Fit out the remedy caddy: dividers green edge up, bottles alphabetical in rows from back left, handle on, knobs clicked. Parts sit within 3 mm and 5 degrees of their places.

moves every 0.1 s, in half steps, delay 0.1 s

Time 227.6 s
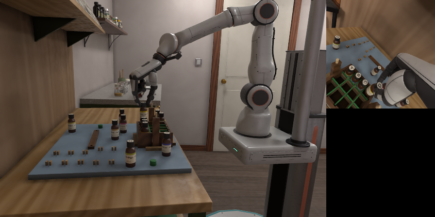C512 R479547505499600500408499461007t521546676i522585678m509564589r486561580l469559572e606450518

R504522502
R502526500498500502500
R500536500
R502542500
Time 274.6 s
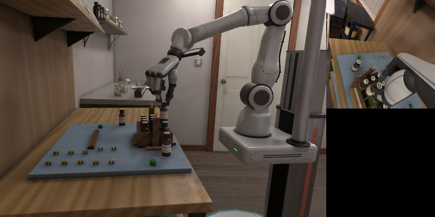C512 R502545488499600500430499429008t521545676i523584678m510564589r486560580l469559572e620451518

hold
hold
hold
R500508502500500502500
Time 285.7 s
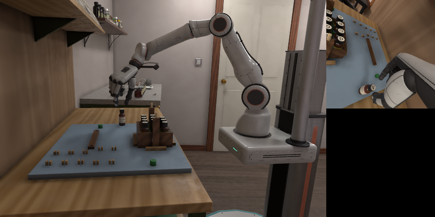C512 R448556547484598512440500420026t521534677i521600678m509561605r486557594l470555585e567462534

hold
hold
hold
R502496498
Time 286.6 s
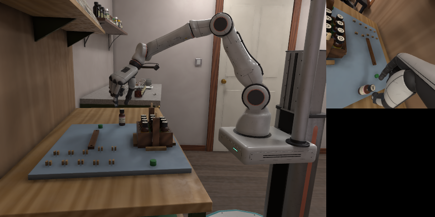C512 R448556546483598512440500420026t521534677i521600678m509561605r486557594l470555585e567462533

R502514500t500505500i500493499
R504528500
R504536500i500494500
R504530500t500504500i500496500
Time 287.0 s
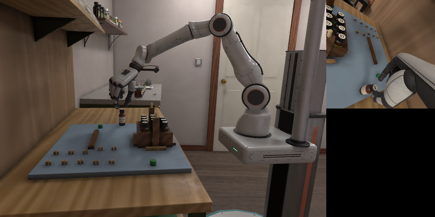C512 R448561546483598512440500420018t521538677i522594678m509561605r486557594l470555585e566462534

R502522500i500496500
R502512500t500504500i500495500
R502504500t500504500i500495500
Rt500504500i500495500
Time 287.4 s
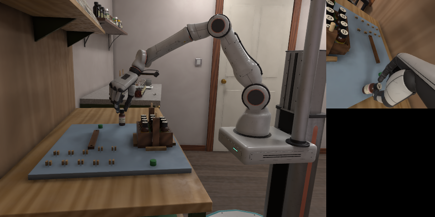C512 R448564546483598512440500420012t522542677i522589678m509562605r486557594l470555585e565463534

Rt499504500i500495500
Rt499504500i500495500
Rt500503499i500496499
Rt502510497i502491497m500500497r500500497l500501497
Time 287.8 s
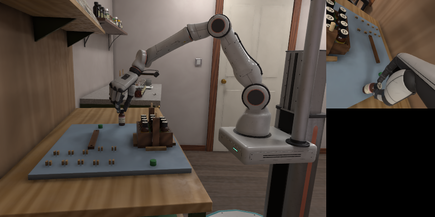C512 R448564546483598512440500420008t521544677i522586679m509562605r486557594l470555585e565463534

Rt502516495i502485494m500500495r500500496l501501496
R502492500t502517495i503484494r500500496
R502478500t501518495i502483495m500500495r500500496l501501496
R504458498m500500496r500500496
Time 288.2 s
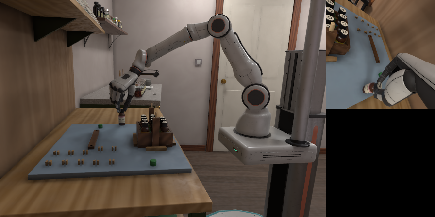C512 R448563546483598512440500420007t522545676i522585678m509562600r486557589l470557580e566463534

R514430491m500500496r500500496l501501497
R529404479i503483494m500500496r500501496l500501497
R554388461
R575390444m500500496r500501496l500501497
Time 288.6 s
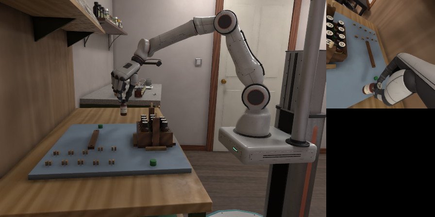C512 R454544542482598512440499420007t521545676i522584678m509562595r486558584l470558576e576457530

R592394430t502518495m500500496r500501496l500501497
R600400423
R606424421500500498500m500501497r499502498l500501498
R604454423
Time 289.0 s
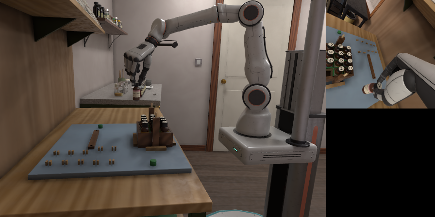C512 R474524526481597513439499420007t522545677i522584678m509563591r486559581l469559573e601450520

R604482421
R600506425m500501499r500502499
R583540438
R562568455
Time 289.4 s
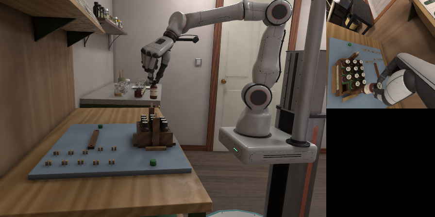C512 R495525511481597513439499420008t522545677i522584678m509564589r486561580l469560572e624451515

R535590474
R515596489
R504578496
R504552500
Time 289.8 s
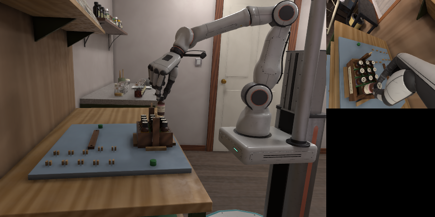C512 R499544507483598513440500420008t522545677i522584678m509564589r486561579l469560572e625452516

R502522502
hold
hold
R502498500
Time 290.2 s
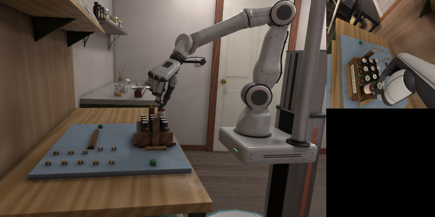C512 R500547507483598512440500420008t522545677i522584678m509564589r486561579l469560572e624451516

hold
R500504500
R500510502498500500500
R500518504
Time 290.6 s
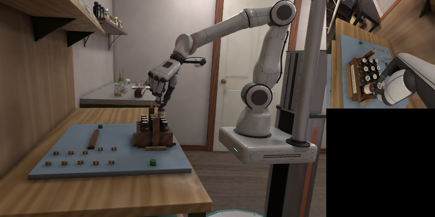C512 R500548507483598512440499420008t522545677i522584678m509564589r486561579l469560572e623451516

R500522504498500500500
R500530502
R502540500
R502542500
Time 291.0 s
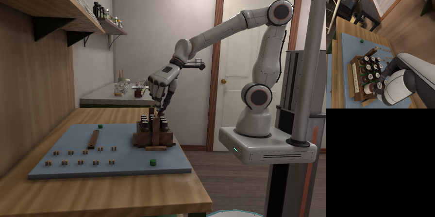C512 R500555508483598511440499420008t522545677i522584678m509564589r486561579l469560572e620451516

R500538500
R500528500
R500516500
hold
